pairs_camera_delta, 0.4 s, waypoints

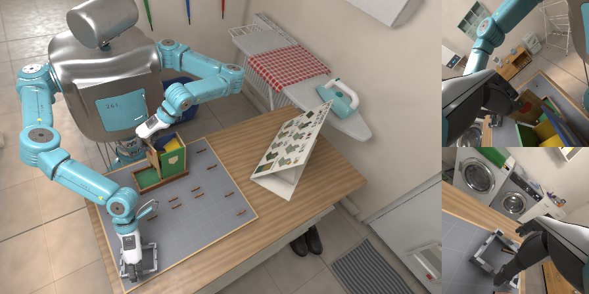R -264 355 797, -11 60 79, 19 79 -58, 96, tips 15 -12 123, 21 106 124, 4 106 126. L -252 -8 872, -16 61 78, 82 -35 44, 0, tips 15 -40 124, 18 -55 125, 3 -53 125. Base. Camera 1814, 12 -60 -79

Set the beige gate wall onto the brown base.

R: position x=+0 y=+0 z=+0 thumb thumb_x=+0 thumb_y=+0 thumb_z=+1 index index_x=+0 index_y=+0 index_z=-1 middle middle_x=+0 middle_y=+0 middle_z=+0 | L: position x=+6 y=-1 z=+7 rotation rx=-1.0 ry=+3.4 rz=+5.5 thumb thumb_x=+3 thumb_y=-25 thumb_z=-12 index index_x=+2 index_y=+18 index_z=-8 middle middle_x=+1 middle_y=+9 middle_z=-5 | base forward=+0 left=+0 turn_left=+0.0
